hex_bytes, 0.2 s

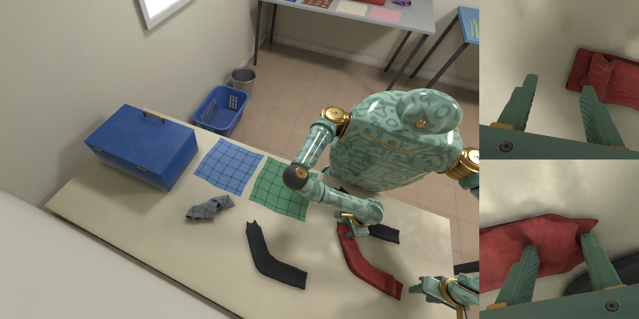R 469 945 280, -1 100 -1, -5 1 100, 44. L 636 879 38, 0 100 0, -88 0 47, 45. Base. Camera 960, 1 83 56, 100 -1 0

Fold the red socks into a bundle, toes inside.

8067EB8027FE8017FE9C78037FC80580080080097A800800800
